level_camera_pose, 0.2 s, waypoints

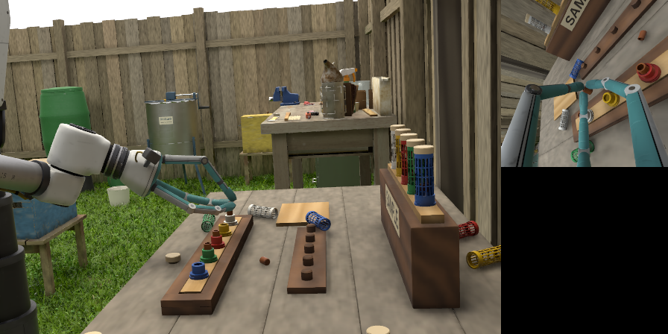R -55 234 1077, 88 43 19, -43 90 -7, 7, tips 0 -8 198, 10 4 199, -11 5 199. Base. Camera 1119, -1 16 99, 100 7 0
R486559519588543519457590493007t500500500i500500500m500500500 B500500500

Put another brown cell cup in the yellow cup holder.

R483560518592532521469595493000i496499499m505499499
